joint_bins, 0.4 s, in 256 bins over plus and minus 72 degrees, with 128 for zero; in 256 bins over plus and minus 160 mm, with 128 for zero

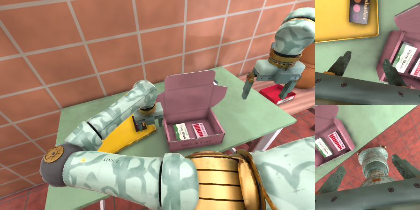R joints 127 13 -90 101 -101 111 -128, 411 4 1065, 0 0 -100, 0 -100 0, 110. L joints 30 86 -19 125 114 -105 87, 403 408 901, 12 2 -99, 29 -96 2, 75. Torso joints 247. Base. Camera -11 309 1420, 72 10 -68, 7 -99 -7

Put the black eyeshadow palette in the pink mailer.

128 128 128 128 128 128 128 255 155 99 123 79 135 88 115 187 128 128 128 128
